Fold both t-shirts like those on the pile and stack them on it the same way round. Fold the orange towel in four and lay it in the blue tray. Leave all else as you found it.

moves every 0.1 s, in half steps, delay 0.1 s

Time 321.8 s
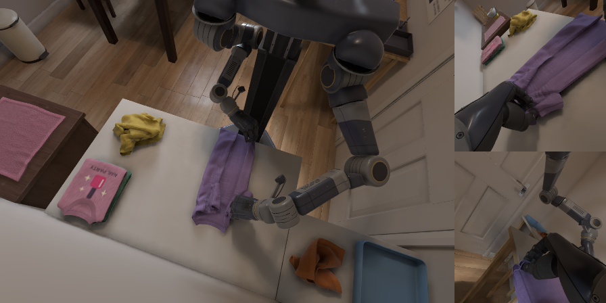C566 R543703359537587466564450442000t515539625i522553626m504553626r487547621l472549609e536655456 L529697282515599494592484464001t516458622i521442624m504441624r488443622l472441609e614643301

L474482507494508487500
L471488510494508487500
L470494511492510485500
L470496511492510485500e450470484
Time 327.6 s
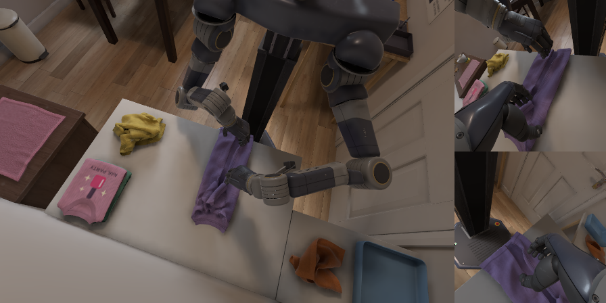C566 R517686350482598501598518502046t515516624i521577625m504577625r487577621l473579609e467681391 L530682302509599486559483421060t515490624i521415625m504416625r487415622l472412609e613638298

R482500522497466503500t500497500i500504500m500504500r500504500l500504500e459478500 L535500550493528495500t500503500i500497500m500497500r500497500l500498499
R489500532497464506500t500496500i500504500m500504500r500504500l500504500e460476498 L533502551494530497500t500503500i500497500m500497500r500497500l500498499
R490502534497464506500e458474495 L533502554496530498500t500504500i500497500m500496500r500496500l500496499
R490502531500466506500t500495500i500504500m500504500r500504500l500502500e458472492 L531504558496530498500i500497500
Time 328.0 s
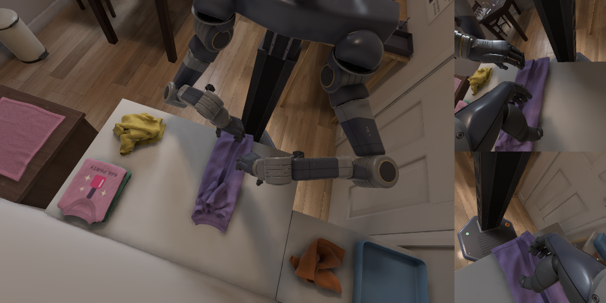C566 R513687354482598494594520527055t515512624i521582625m504582625r487582621l473585609e458676391 L538682312508597479539477411067t515494624i521412625m504412625r487411622l473412610e616638299

R493502528500466506500l500503500e459468488 L530506559494530497500t500503500i500496500m500497500r500497500l499494498
R496504525497466506500t500495500i500505500m500505500r501505500e461464484 L528508561494530497500m500498500r500498500
R497504524497466506500i500503500m500503500l500503499e463462480 L527510559494528497500m500498500
R500504521495466507500t500495500i500505500m500505500r500505500l500504499e467460473 L518506538497518497500
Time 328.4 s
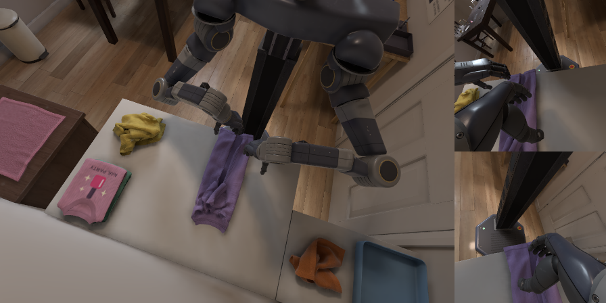C566 R511688359480597487583524550065t515507624i521587625m504587625r488587621l473589609e449669388 L544684325504596473518473405075t515498624i521408625m504408625r487408622l472406608e616638299

R505506517495468507500l500504499e473462470
R504504510497480503500e485476481
hold
R501500501500500500500
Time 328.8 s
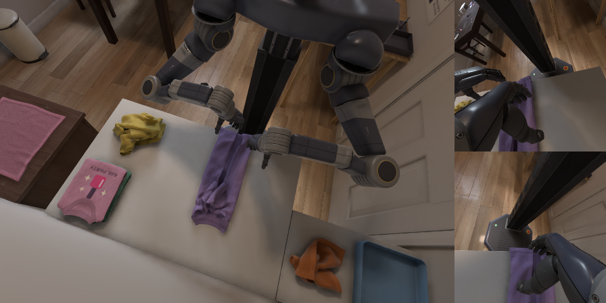C566 R511688361479596481571528564073t515503624i521591625m504591625r487591621l473592608e445663384 L545684328504596472512472405075t514498624i521408625m504408625r487408622l472406607e616638299

hold
R500500500500502500500t500503500i500497500m500497500r500497500l500498501 L499500499501498501500t501497500i500504500m500504500r500503500l500503501
R491498484500512497500t501505500m500499500e484486506 L492500483503486503500t501496500i500502500m500501500
R480498464503524494500t500503500i500497500m500497500r500497500l500497501e471472510 L483500464506474503500t500497500i500503500m500503500
R474498454505530493500t500504500i500495500m500495500r500495500l500496501e470468511 L478500455506470503500t500495500i500505500m500505500r500504500l500504501
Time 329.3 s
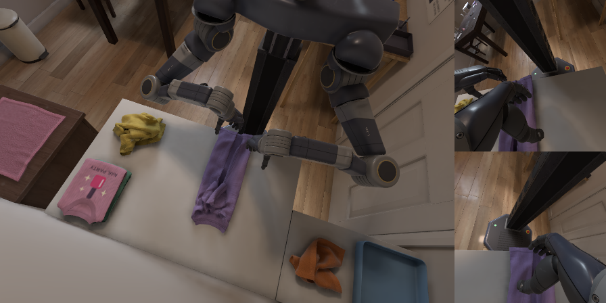C566 R510688359479596482576527560067t515506624i521588625m504589625r487589621l473591609e442660385 L544684325504597474520474406070t515495624i521410625m504410625r487410622l472409608e617639300

R475498452503530492500t500505500i500495500r500495500l500495500e474470510 L477500454506468503500t500495500i500505500r500504500l500507501
R477496451502530493500i500495500m500495500r500495500e481482509 L477500454507468505500i500505500m500505500r500504500
R475496449502530493500t500505500i500495500m500495500r500495500l499497500e493494507 L476502456507470505500t500496500i500505500m500505500r500505500l500505500
R477498448502528493500t500504500i500495500m500495500r500495500l499495500 L476502456507470505500t500496500i500505500m500505500r500505500l500504500
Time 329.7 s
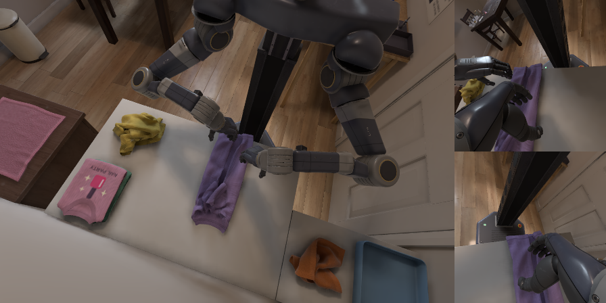C566 R505688348482598490589521541057t515511624i521582625m504583625r487583621l473585609e438656387 L539685314507598481542480412059t515490624i521416625m504416625r487415622l472416609e618641301

R477500445502528493500t500504500i500495500m500495500r500495500l500495500 L475502455506468503500t500492500i500505500m500505500r500508500l500504500
R477500445502528493500t500504500i500495500m500495500r500495500l500496500 L474504454506468503500t500496500i500505500m500505500r500505500l500504500
R476498447502530493500t500508500i500495500m500495500r500495500l500495500 L472504455506468503500t500493500i500508500m500509500r500505500l500504500
R476498444502530493500t500504500i500495500m500495500r500495500l500495500 L472504455507470505500t500497500i500505500m500505500r500505500l500504500
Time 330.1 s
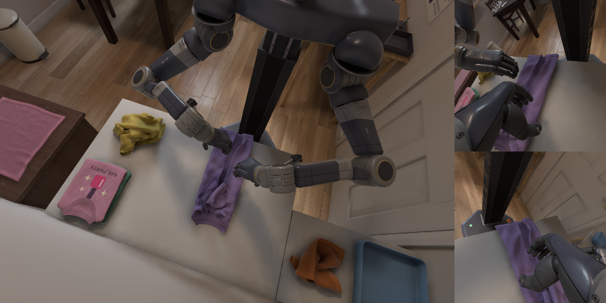C566 R500688336486599496597515521045t515516624i521576625m504577625r487576622l472579609e439657386 L533686304509599488563485424046t515484624i521423625m504422625r487422622l472421609e617643301

R476500444502528493500t500507500i500495500m500495500r500495500l500495500 L469506455505470506500t500493500i500505500m500505500r500506500l500504500e487502498
R476504441502528493500t500504500i500495500m500495500r500495500l500495500 L468508456505468506500t500496500i500505500m500505500r500506500l500504500
R479508438500530492500t500504500i500495500m500495500r500495500l500495500e503498486 L465510456504468507500t500493500i500505500m500505500r500506500l500504500
R482516435498530491500t500504500i500495500m500495500r500495500l500495500e506502486 L458516457502468509500t500496500i500505500m500505500r500506500l500505500
